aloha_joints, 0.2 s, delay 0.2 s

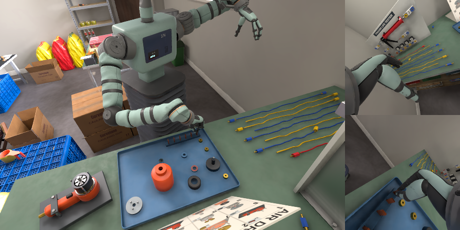R joints 36 36 -28 98 93 -88 -9, 474 -127 39, 0 0 -100, 28 96 0, 0, tips 13 34 104, 14 44 105, 5 37 58. L joints 93 85 -54 124 115 -102 94, 455 235 362, 0 0 -100, -100 0 0, 81, tips 13 10 103, 18 -89 104, 3 -90 105. Torso joints 250. Base. Camera 846 -544 609, -61 47 -64, 67 73 -10
[1.619, 1.485, -0.950, 2.160, 2.007, -1.789, 1.649, 1.00, 0.013, 0.010, 0.103, 0.018, -0.089, 0.104, 0.003, -0.090, 0.105, 0.627, 0.632, -0.482, 1.719, 1.627, -1.532, -0.165, 0.00, 0.013, 0.034, 0.104, 0.014, 0.044, 0.105, 0.005, 0.037, 0.058, 0.250, 0.000, 0.000, 0.000]

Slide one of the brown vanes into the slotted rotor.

[1.618, 1.486, -0.950, 2.160, 2.006, -1.788, 1.649, 1.00, 0.013, 0.010, 0.103, 0.018, -0.089, 0.104, 0.003, -0.090, 0.105, 0.711, 0.707, -0.459, 1.839, 1.708, -1.621, 0.064, 0.00, 0.014, 0.045, 0.100, 0.016, 0.032, 0.101, 0.005, 0.037, 0.054, 0.250, 0.000, 0.000, 0.000]
